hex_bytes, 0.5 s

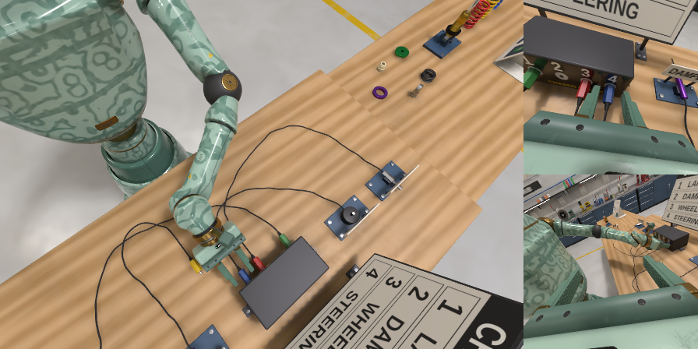R -472 392 59, 81 25 53, 51 15 -85, 110. L -21 665 15, 53 57 -63, -76 0 -65, 38. Base. Camera 724, 4 92 38, 100 -4 0

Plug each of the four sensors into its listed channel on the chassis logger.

800800800800800800000770A313F48118FC7F1A69800800800
